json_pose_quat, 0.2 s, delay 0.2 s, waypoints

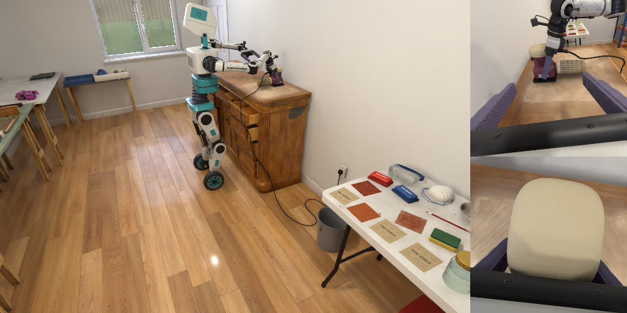R 664 -135 977, 37 1 -93, 2 -100 -1, 98. L 593 151 1125, 16 -94 -31, -99 -17 -1, 128. Base. Camera -570 -2288 1669, 30 80 -52, 93 -37 -4
{"right": {"position": [0.664, -0.135, 0.977], "rotation": [0.004, -0.982, -0.007, -0.187], "gripper": 0.098}, "left": {"position": [0.593, 0.151, 1.125], "rotation": [0.375, 0.617, -0.524, 0.452], "gripper": 0.128}, "base": [0.000, 0.000, 0.000]}

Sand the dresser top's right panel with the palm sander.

{"right": {"position": [0.676, -0.139, 0.952], "rotation": [0.002, -0.985, -0.014, -0.173], "gripper": 0.088}, "left": {"position": [0.596, 0.150, 1.122], "rotation": [0.376, 0.618, -0.523, 0.451]}, "base": [0.000, 0.000, 0.001]}
